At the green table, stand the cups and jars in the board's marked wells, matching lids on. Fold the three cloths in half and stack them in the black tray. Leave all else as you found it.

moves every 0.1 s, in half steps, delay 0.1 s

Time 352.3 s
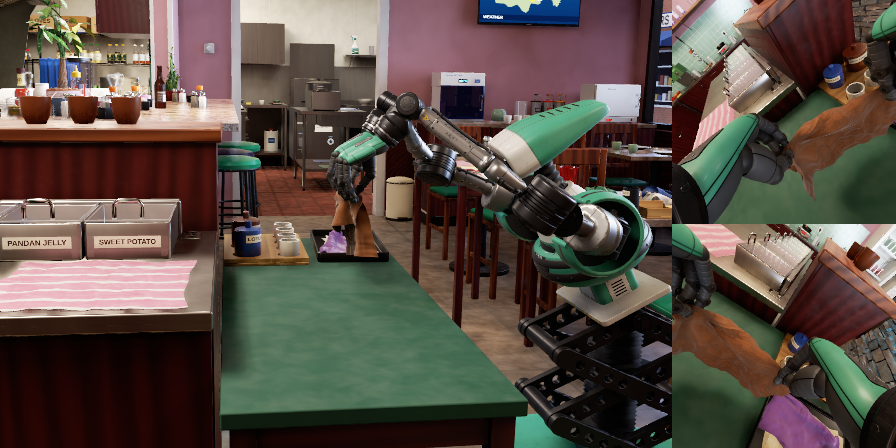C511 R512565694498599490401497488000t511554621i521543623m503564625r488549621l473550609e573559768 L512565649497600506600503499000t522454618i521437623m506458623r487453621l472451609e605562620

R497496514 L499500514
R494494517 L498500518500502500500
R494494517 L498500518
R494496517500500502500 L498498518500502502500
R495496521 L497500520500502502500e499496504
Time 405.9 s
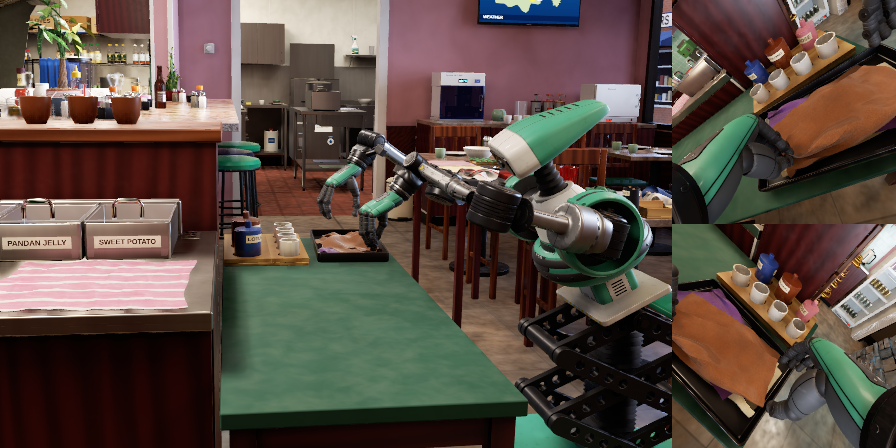C511 R509593772505600496407503463062t515508625i521585625m504585625r488586621l473587609e588582832 L527605722497600503597502523000t514460624i521448626m502454625r488454621l472451609e586568647

Le502492499
Li497524489
hold
hold
Lt505463480
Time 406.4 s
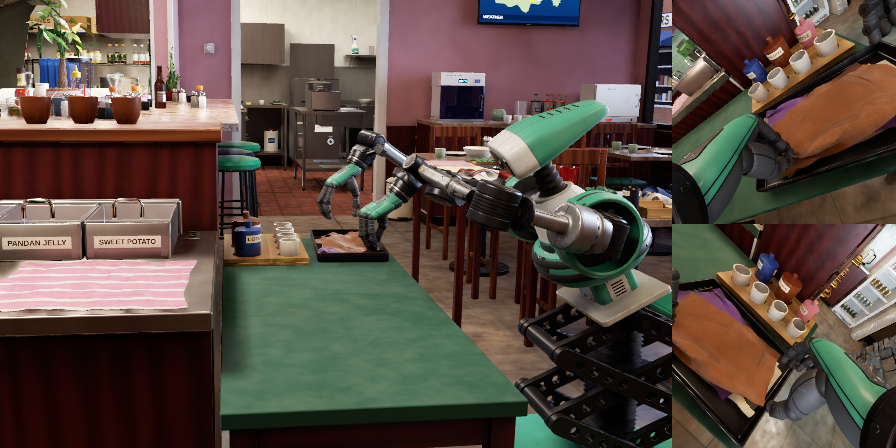C511 R509593772505600496407503463062t515508625i521585625m504585625r488586621l472587609e588582832 L527606722497600503597502523000t515460624i522449626m502454625r488454621l472451609e586567647

L500500500
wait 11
L500496500
L500494500
L498492500
L498490500
L498490500
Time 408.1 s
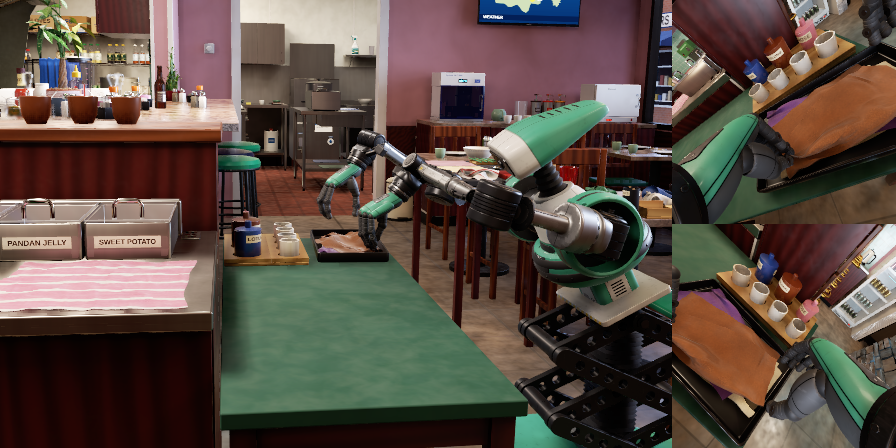C511 R509593772505600496407503463062t515508625i521585625m504585625r488586621l472587609e588582832 L527605722497600503597502523000t515460624i522449626m502454625r488454621l472451609e586567647

L498490500
L496490499500500502500
L496490499499500504500
L495490497499500506500
L495490497499500506500
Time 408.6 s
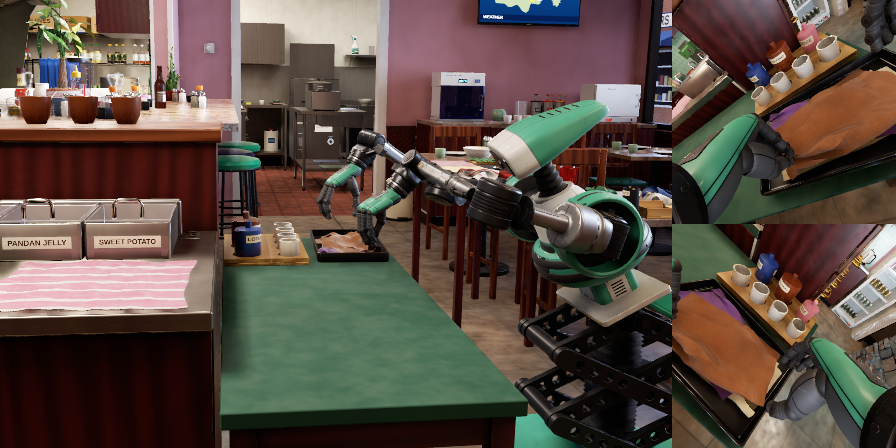C511 R509593772505600496407503463062t515508625i521585625m504585625r488586621l472587609e588582832 L526603722496600503597503523000t515460624i522449626m502454625r488454621l472451609e586566647

L495490497499500506500
L494490499499500506500
L494490499499500506500
L494490499499500506500
hold
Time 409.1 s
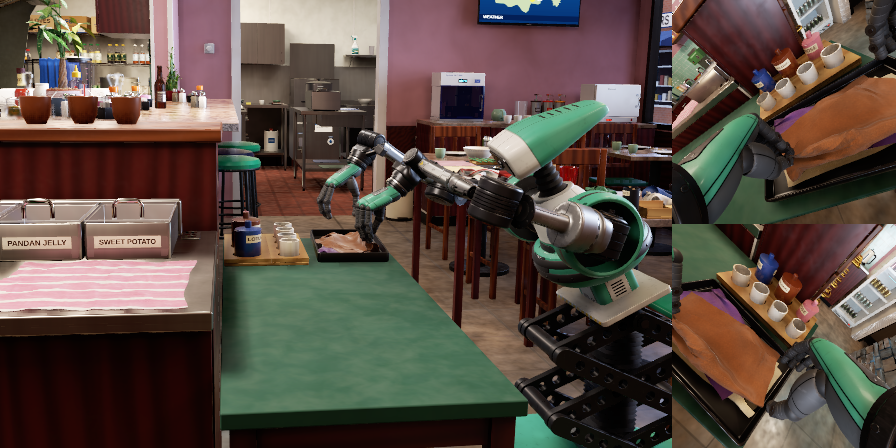C511 R509593772505600496407503463062t515508625i521585625m504585625r488586621l472587609e588582832 L524600721491600502597509522000t515460624i522449626m502454625r488454621l472451609e587565647

hold
hold
L497494497499500506500
L493490496498500508500
L490488498498498510500
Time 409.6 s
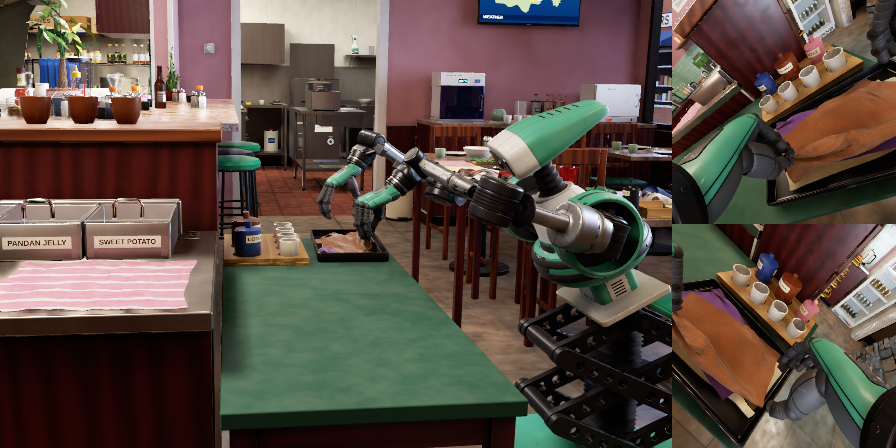C511 R509593772505600496407503463062t515508625i521585625m504585625r488586621l472587609e588582832 L523599721487599501597512522000t515460624i522449626m502454625r488454621l472451609e587565647

L490488498498498510500
L490488498497500512500
L491488496498500510500
L491494496498500510500
L488498497498502508500
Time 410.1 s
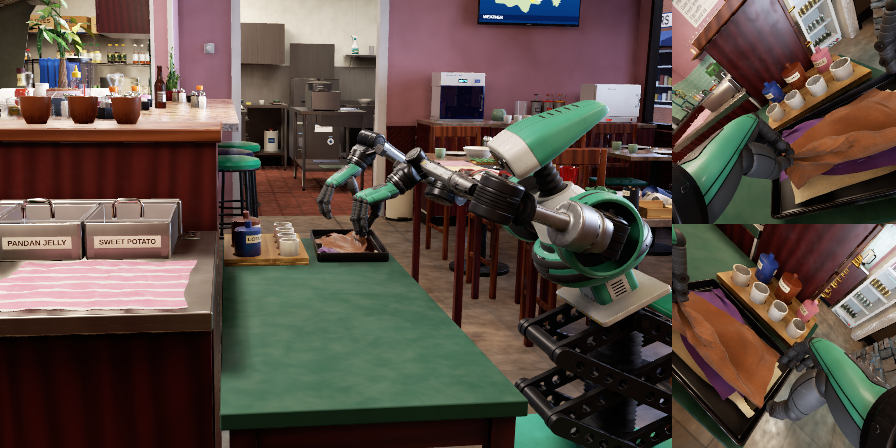C511 R509593772505600496407503463062t515508625i521585625m504585625r488586621l472587609e588582832 L520596720479598499595521523000t515460624i522449626m502454625r488454621l472451609e587564647

L488500497498502508500
L488500497498502508500
L488500497498502510500
L488498497498502510500
L488498497498502508500
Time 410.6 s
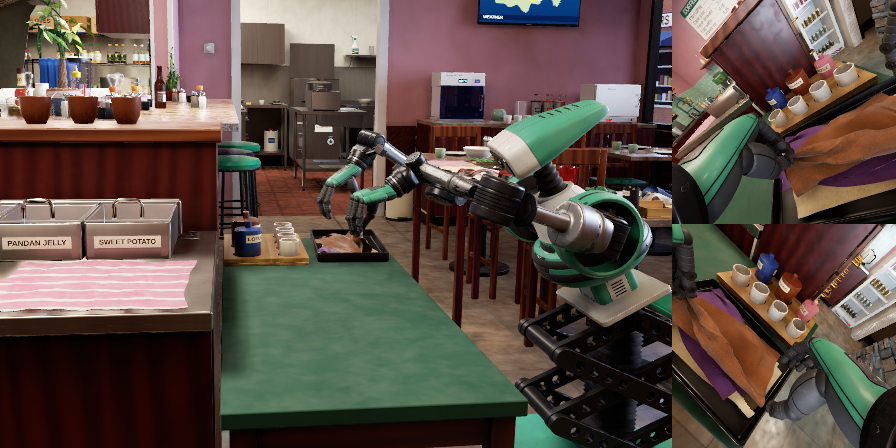C511 R509593772505600496407503463062t515508625i521585625m504585625r488586621l472587609e588582832 L517597719472596497594528520000t515460624i522449626m502454625r488454621l472451609e587564646

L488500497498502508500
L489500495500502508500
L489500495500502508500
L487498495498500508500
L488500497498500508500
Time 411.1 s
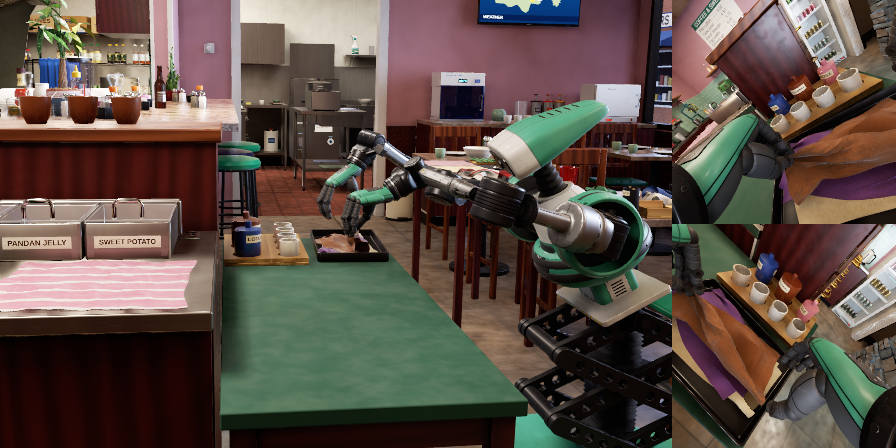C511 R509593772505600496407503463062t515508625i521585625m504585625r488586621l472587609e588582832 L513597718465594497592535518000t515460624i522449626m502454625r488454621l472451609e587565645

L492498498499500506500
L498500500
hold
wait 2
L497498497500500502500e503496497
L491498496e502494500
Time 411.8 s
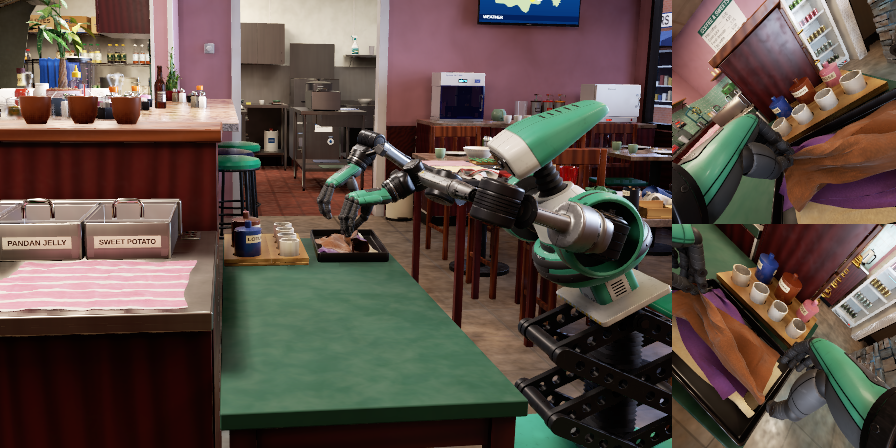C511 R509593772505600496407503463062t515508625i521585625m504585625r488586621l472587609e588582832 L512597718463593496591537518000t515460624i522449626m503454625r488454621l472451609e587565645

L487498495499500504500
L486498497
L489498495499500504500
L489498495
L495504497
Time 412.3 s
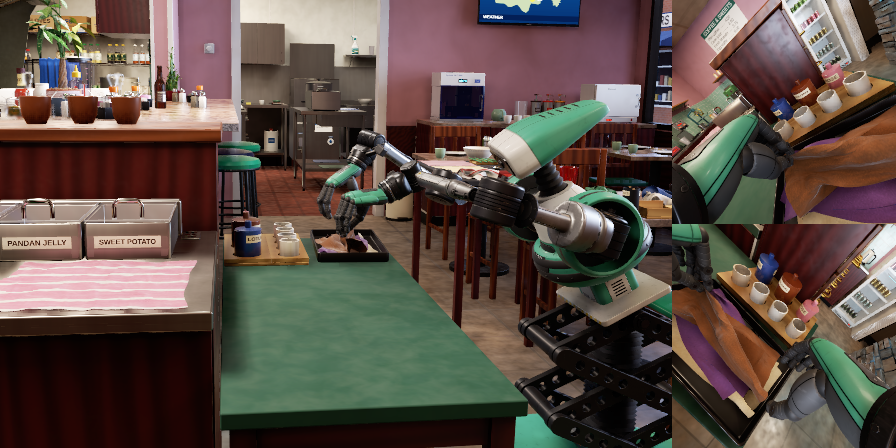C511 R509593772505600496407503463062t515508625i521585625m504585625r488586621l472587609e588582832 L509596717460592495590540518000t515460624i522449626m503454625r488454621l472451609e587565646

L498508500500500502500
L502512500
L502512500
L502512500
L504510501
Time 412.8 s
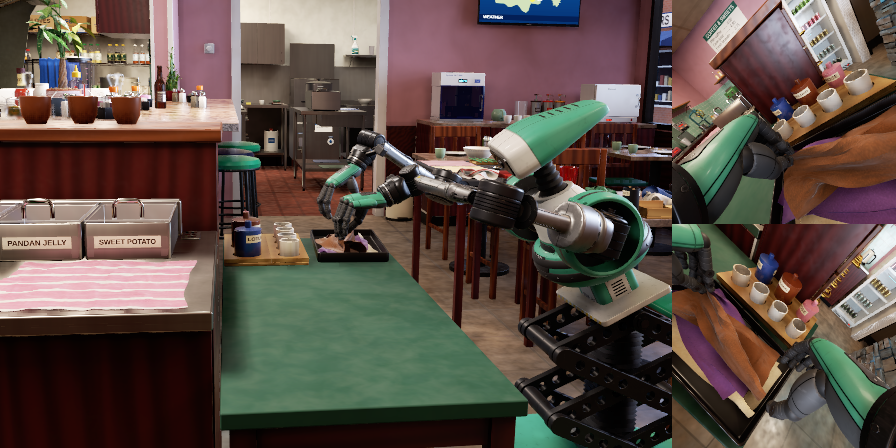C511 R509593772505600496407503463062t515508625i521585625m504585625r488586621l472587609e588582832 L508598717459591495589541518000t515460624i522449626m503454625r488454621l472451609e587566645

L506508501500500498500
L510506500501500494500
L512506501502500492500
L512506503502500492500
L512506503502500492500
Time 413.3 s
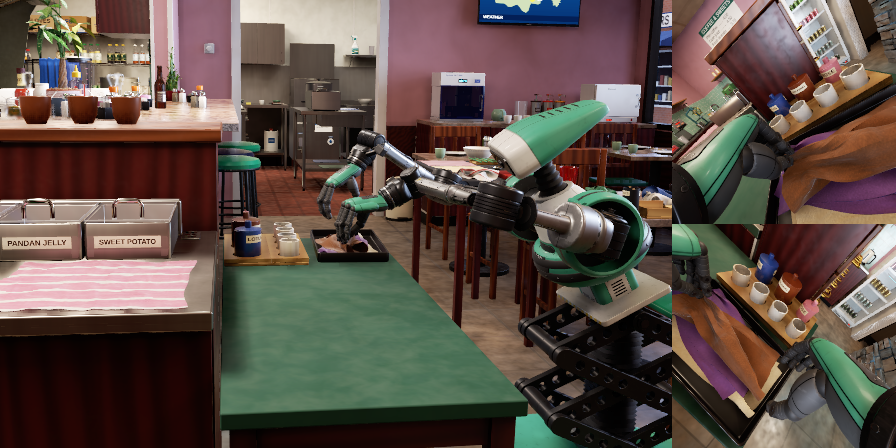C511 R509593772505600496407503463062t515508625i521585625m504585625r488586621l472587609e588582832 L510601717462593496591538518000t515460624i522449626m503454625r488454621l472451609e587567645

L512506503502500492500
L512506501502500492500
L510506500501500494500
L512506503501500494500
L512504503502500492500e502494499
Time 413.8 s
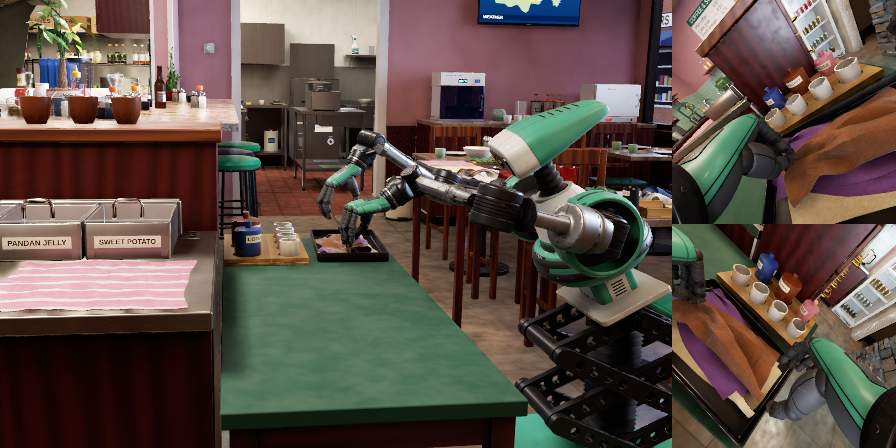C511 R509593772505600496407503463062t515508625i521585625m504585625r488586621l472587609e588582832 L513603717468595497593532519000t515460624i522449626m503454625r488454621l472451609e587568645

L512504503502500492500
L512502503502500492500
L512502503502500492500
L512502503502500492500
L512504503502500492500
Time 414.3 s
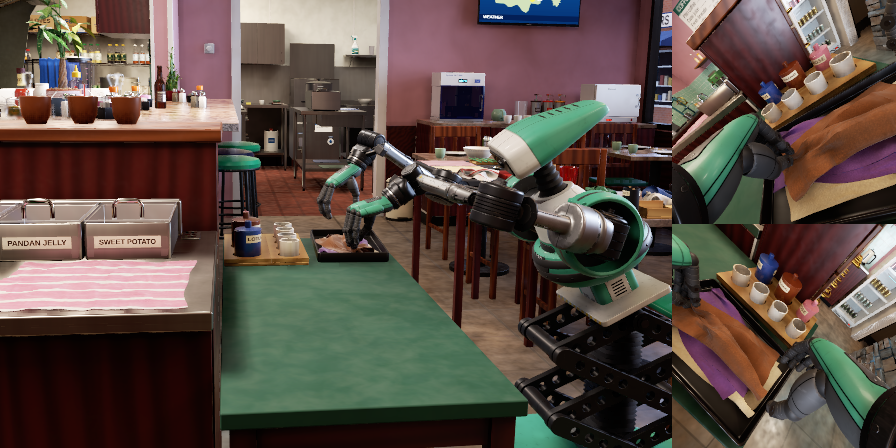C511 R509593772505600496407503463062t515508625i521585625m504585625r488586621l472587609e588582832 L516604718474597499595525519000t515460624i522449626m502454625r488454621l472451609e587567645

L512504503501500494500
hold
L504502501500500498500
hold
hold
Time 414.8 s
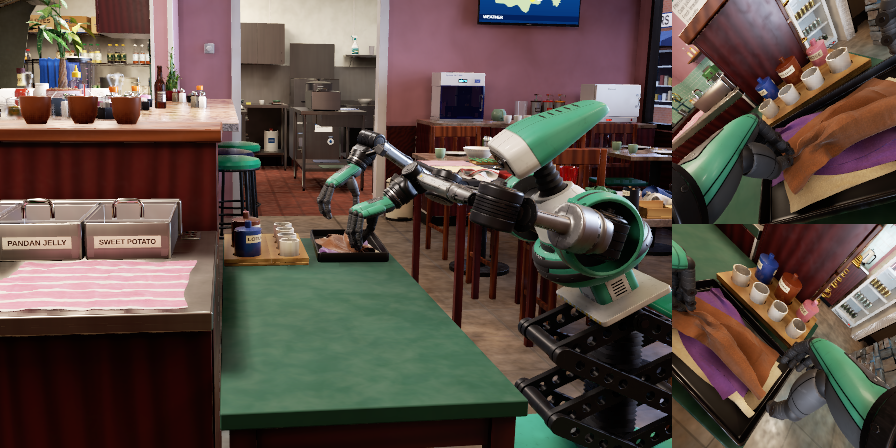C511 R509593772505600496407503463062t515508625i521585625m504585625r488586621l472587609e588582832 L518605719479598500596521519000t515459624i522449626m502454625r488454621l472451609e587567645

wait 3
L500500500
hold
hold
L502494499500502498500
L502488499501504496500
L502482499501506496500
L504484501501506496500
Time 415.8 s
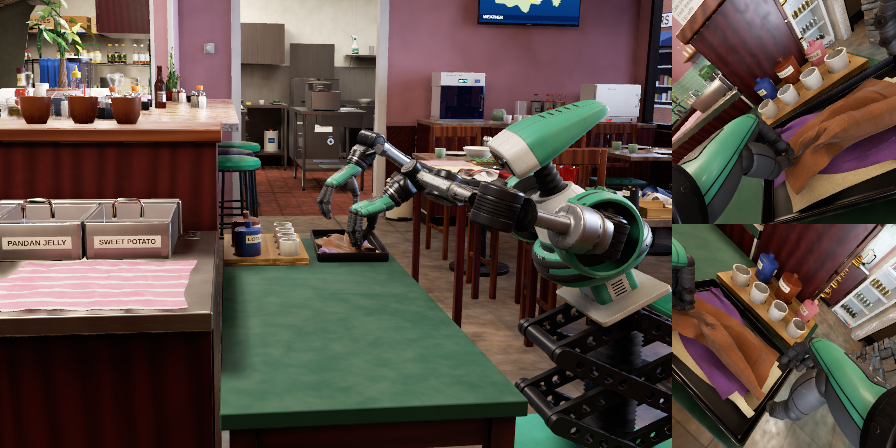C511 R509593772505600496407503463062t515508625i521585625m504585625r488586621l472587609e588582832 L518604719481598500597519518000t515459624i522449626m502454625r488454621l472451609e587567644

L510486502501504496500
L514490503501502494500
L516494502499502494500
L516496502499502496500
L516494502501502496500
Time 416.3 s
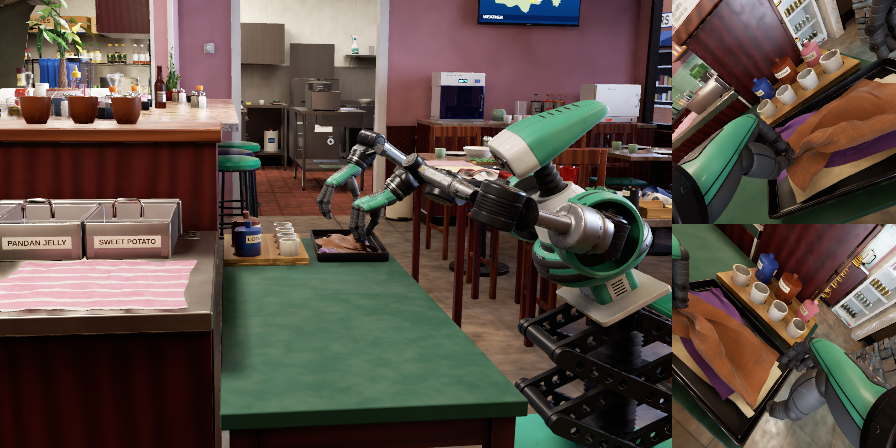C511 R509593772505600496407503463062t515508625i521585625m504585625r488586621l472587609e588582832 L521601719485599501598515515000t515459624i522449626m502454625r488454621l472451609e588567644

L516494502501502494500
L516494502501504494500
L516496504
L516498504501502496500
L516500502501502494500e502494499
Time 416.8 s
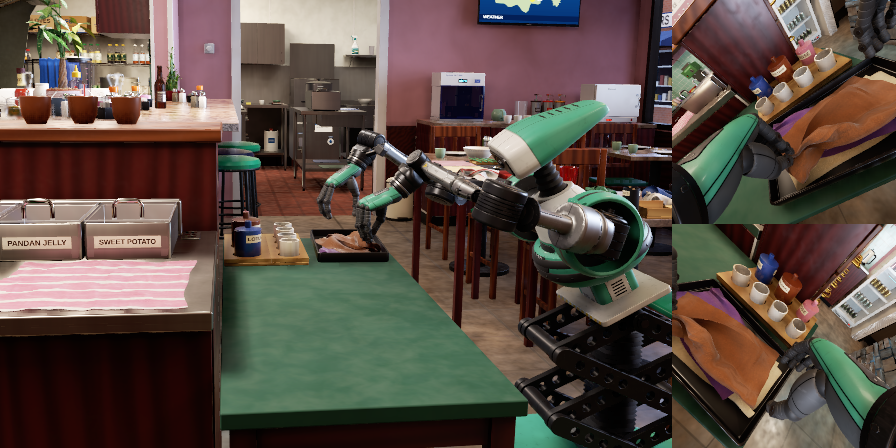C511 R509593772505600496407503463062t515508625i521585625m504585625r488586621l472587609e588582832 L525600720488599502599511512000t515459624i522449626m502454625r488454621l472451609e588566643

L516500502499502494500
L516502502499502494500
L516502504501504494500
L516502504501504494500
L516502504
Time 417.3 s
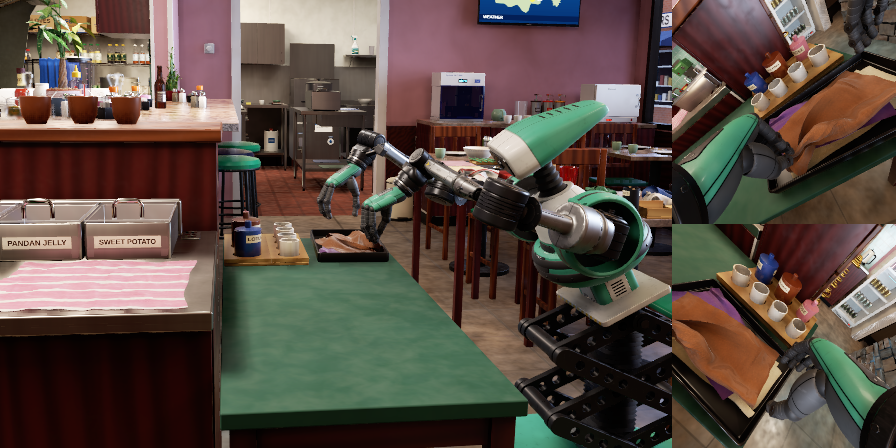C511 R509593772505600496407503463062t515508625i521585625m504585625r488586621l472587609e588582832 L529601720494600503599506510000t515459624i522449626m502454625r488454621l472451609e588566642

L516502504501502496500
hold
hold
hold
hold
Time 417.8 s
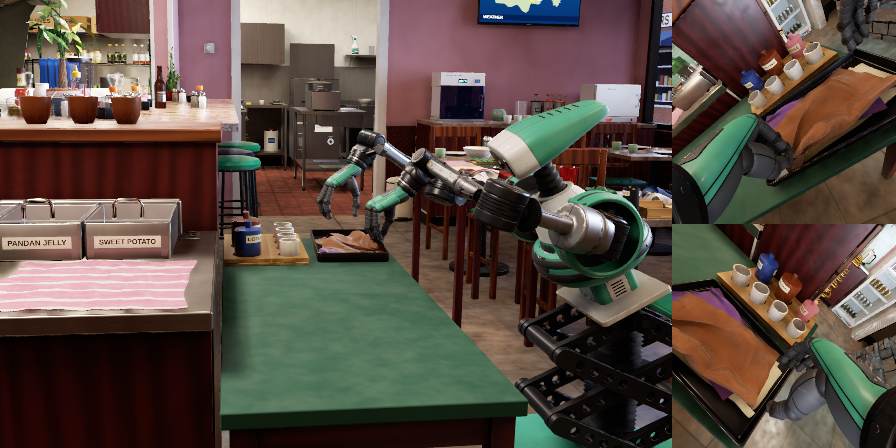C511 R509593772505600496407503463062t515508625i521585625m504585625r488586621l472587609e588582832 L531601721496600504600504509000t515459624i522449626m502454625r488454621l472451609e589566642

hold
L499498498500498500500
L493500496
L490500498500496502500
L490500498
L490498498500496502500
L488500497
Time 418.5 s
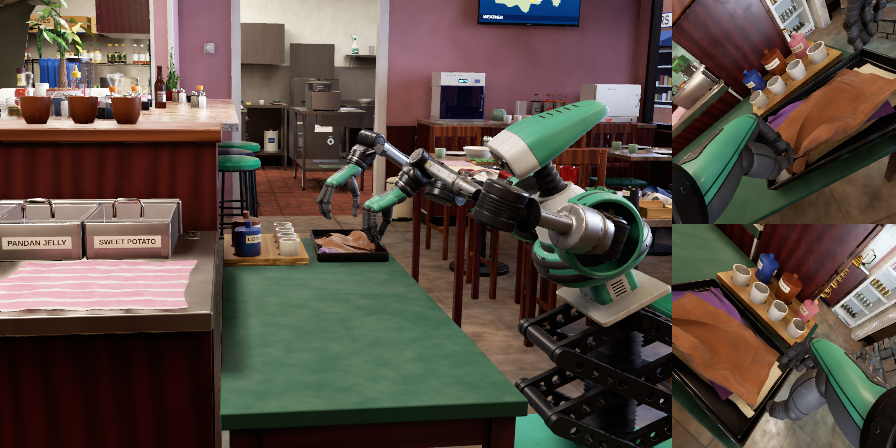C511 R509593772505600496407503463062t515508625i521585625m504585625r488586621l472587609e588582832 L529601720495600503599505511000t515459624i522449626m502454625r488454621l472451609e588566642

L490502498500496502500
L490504498
L491504496500496500500
L491504496
L492504498500496500500
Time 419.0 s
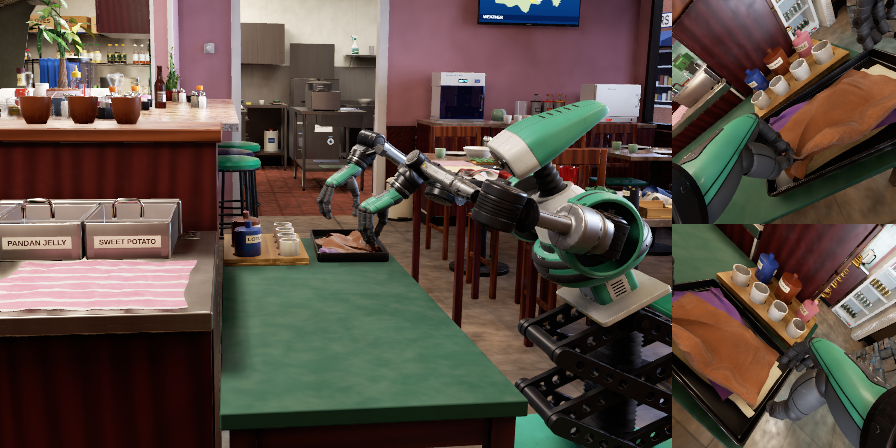C511 R509593772505600496407503463062t515508625i521585625m504585625r488586621l472587609e588582832 L527602719495600503599505514000t515459624i522449626m502454625r488454621l472451609e588567643

L492506498
hold
hold
L500498500
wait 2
Lt504468483i497520490m502507495r499497500l500499500
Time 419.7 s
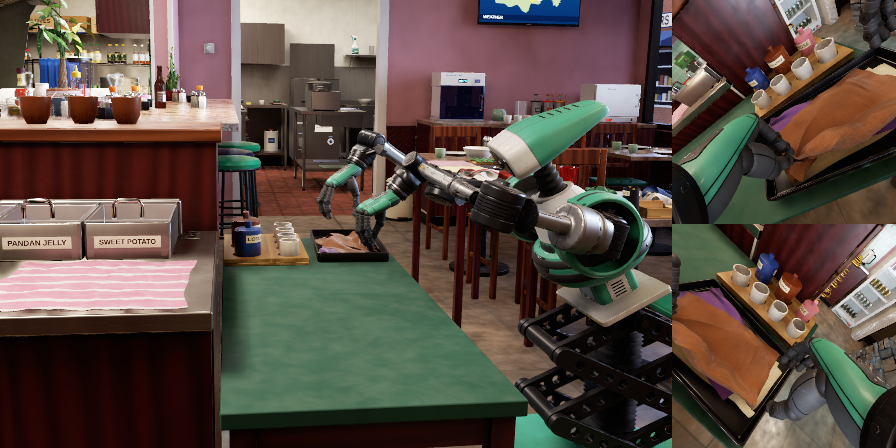C511 R509593772505600496407503463062t515508625i521585625m504585625r488586621l472587609e588582832 L525603719494600503599505516000t515459624i522449626m502454625r488454621l472451609e587567644

Lt502485493i498506497m501497499r499493501l499493501
Lt501507499i499490499m501481502r499484502l499482501
Lt501516500i500485499m501481501r500482500l500481500
Lt501520501i500485499m502484500r501489499
Lt500514501m501492499r501492499l501494499
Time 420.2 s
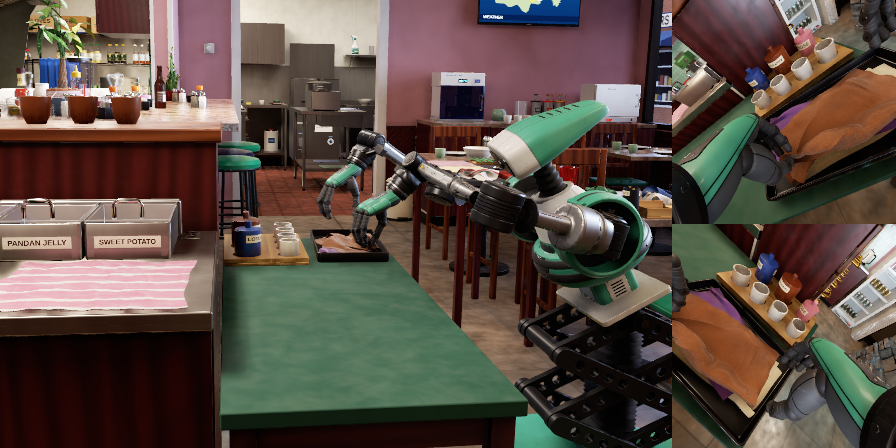C511 R509593772505600496407503463062t515508625i521585625m504585625r488586621l472587609e588582832 L525603719494600503599505516015t515467623i521438625m503437626r487437622l471433610e587567644

Lt500504500i500497500l501498499
Lt500499500m500499500
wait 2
L502498500
hold
L503496503
L503494503500500498500
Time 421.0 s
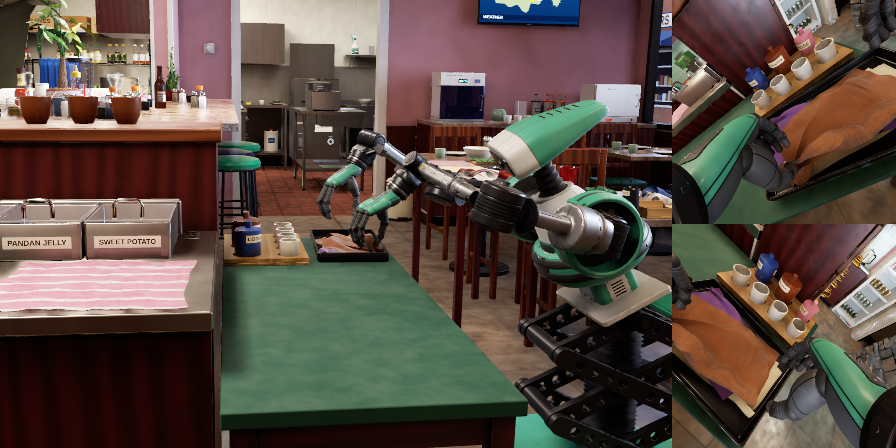C511 R509593772505600496407503463062t515508625i521585625m504585625r488586621l472587609e588582832 L525603719494600503599505516027t515474624i521432625m504432625r488432622l472430609e587567644

L505494503
L503494503
L505494503
L503494503
L503496503500500498500
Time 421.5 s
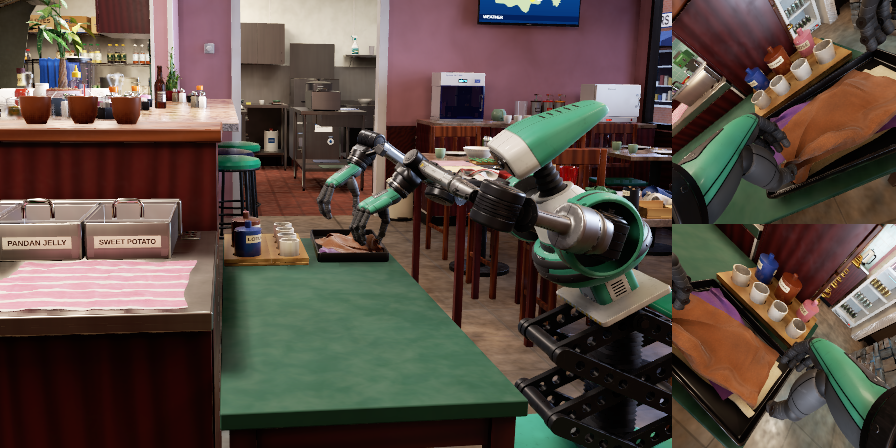C511 R509593772505600496407503463062t515508625i521585625m504585625r488586621l472587609e588582832 L526602720495600503599504516027t515474624i521432625m504432625r488432622l472430609e587567644

L502496500
hold
hold
hold
R499492506 L500496502500498500500r500502500l500502500
R499486514 L499492504500496500500t500492498i500504499m500502499e500490508
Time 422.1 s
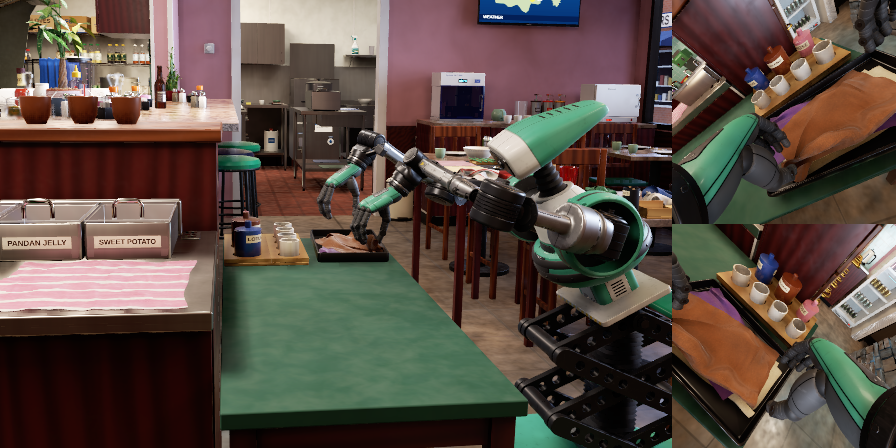C511 R509593772505600496407503463062t515508625i521585625m504585625r488586621l472587609e588582832 L527601720496600503599503516027t515474624i521432625m504432625r488432622l472430609e587566644

R498482518 L501490506t500499500i500501500m500502500e502484509
R499482520 L501490504500496500500t500495499i500503499e500490508
R498482518 L501492504t501487497i499507499m500504499r500504500l500504500
R498484518 L499492506500496500500t500501500i500499500m500501500r500501500l500502500
L497492514499492504500t501493498i500503499m500503499r500504500l500504500
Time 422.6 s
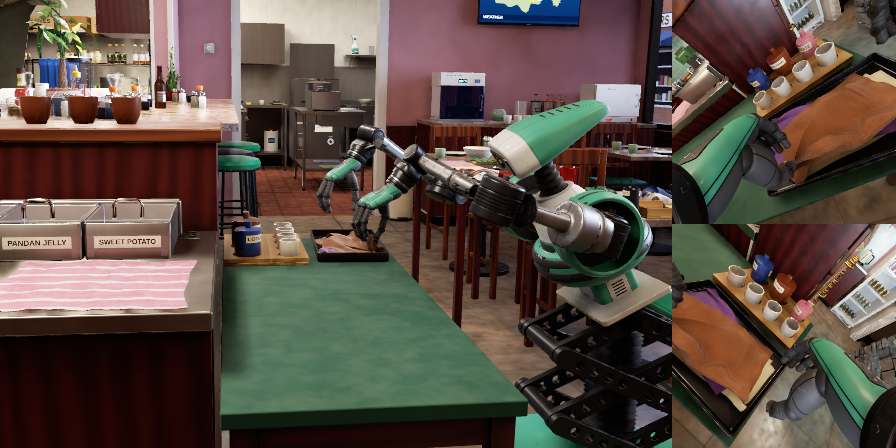C511 R509589776505600496407503463062t515508625i521585625m504585625r488586621l472587609e589581832 L526600721496600503598503519018t515468623i521436624m504434625r488435622l472432609e587565646

L495494521499488506500t499509503i500496502m500499501r500498500l500498500
L492498525496486507500i500498501
R500500500 L492500525496486507500t499507502
L492500527496486507500m500499500
L492500525499488506500
